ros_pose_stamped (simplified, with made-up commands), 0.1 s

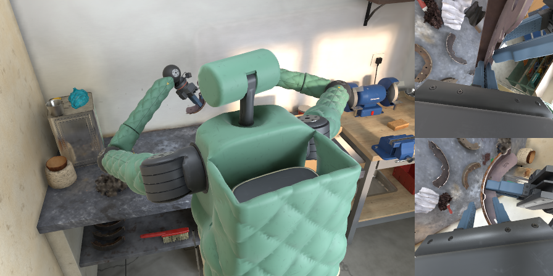R 779 -156 413, 26 56 -78, 0 81 58, 38. L 768 -110 391, -24 -54 -81, -81 -35 47, 3. Base. Camera -647 382 1209, 77 -29 -57, -37 -93 -4
right_pose: {position: {x: 0.7794, y: -0.1562, z: 0.4134}, orientation: {x: 0.042, y: 0.944, z: 0.304, w: 0.123}}
right_gripper: {position: 0.0381}
left_pose: {position: {x: 0.7678, y: -0.1102, z: 0.3912}, orientation: {x: 0.822, y: -0.479, z: 0.034, w: 0.307}}
left_gripper: {position: 0.0031}
base: {forward: 0.0000, left: 0.0000, turn_left: 0.000}

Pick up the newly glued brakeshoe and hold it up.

right_pose: {position: {x: 0.7777, y: -0.1574, z: 0.4149}, orientation: {x: 0.043, y: 0.944, z: 0.305, w: 0.122}}
right_gripper: {position: 0.0383}
left_pose: {position: {x: 0.7675, y: -0.1105, z: 0.3923}, orientation: {x: 0.821, y: -0.480, z: 0.035, w: 0.307}}
left_gripper: {position: 0.0000}
